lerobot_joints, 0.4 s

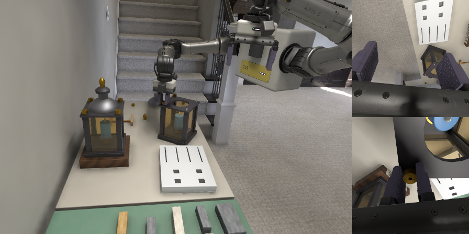R joints 83 22 -89 89 84 -89 -163, 552 -62 204, 0 0 -100, -76 65 0, 20. L joints 120 58 -97 92 107 -109 86, 498 383 483, 0 0 -100, 77 -64 0, 94. Torso joints 395. Base. Camera 950 861 603, -41 -81 -43, -90 42 7
{"right_j1.pos": 82.9, "right_j2.pos": 22.4, "right_j3.pos": -88.8, "right_j4.pos": 89.0, "right_j5.pos": 83.5, "right_j6.pos": -88.7, "right_j7.pos": -162.7, "right_grip.pos": 21, "left_j1.pos": 120.5, "left_j2.pos": 58.5, "left_j3.pos": -96.5, "left_j4.pos": 92.4, "left_j5.pos": 107.3, "left_j6.pos": -108.8, "left_j7.pos": 85.8, "left_grip.pos": 100, "t1.pos": 395.4, "forward.pos": 0.0, "left.pos": 0.0, "turn_left.pos": 0.0}

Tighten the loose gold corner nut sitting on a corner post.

{"right_j1.pos": 82.4, "right_j2.pos": 22.4, "right_j3.pos": -88.1, "right_j4.pos": 89.0, "right_j5.pos": 83.1, "right_j6.pos": -89.2, "right_j7.pos": -150.8, "right_grip.pos": 17, "left_j1.pos": 120.5, "left_j2.pos": 58.5, "left_j3.pos": -96.5, "left_j4.pos": 92.4, "left_j5.pos": 107.3, "left_j6.pos": -108.8, "left_j7.pos": 85.8, "left_grip.pos": 100, "t1.pos": 395.3, "forward.pos": -0.1, "left.pos": -0.1, "turn_left.pos": 0.0}
